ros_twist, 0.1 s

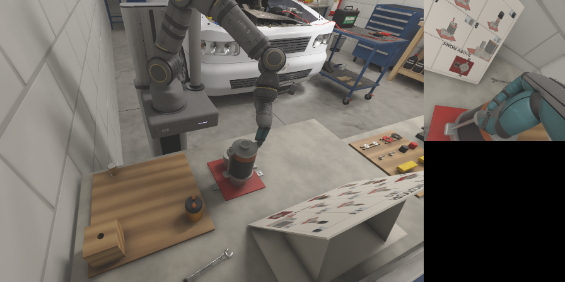R 452 193 999, -1 0 -100, 82 -57 0, 7, tips 13 26 104, 13 53 106, 6 36 60. Base. Camera 799 -112 1379, -68 30 -67, 37 93 4

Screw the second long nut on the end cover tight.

twist: {linear: {x: -0.008, y: 0.004, z: -0.003}, angular: {x: 0.02, y: 0.03, z: 1.80}}
gripper: {position: 0.007}
thumb: {thumb_x: 0.000, thumb_y: 0.000, thumb_z: 0.000}
index: {index_x: 0.000, index_y: 0.000, index_z: 0.000}
middle: {middle_x: -0.005, middle_y: -0.001, middle_z: 0.014}
cmd_vel: {linear: {x: 0.000, y: 0.000}, angular: {z: 0.00}}
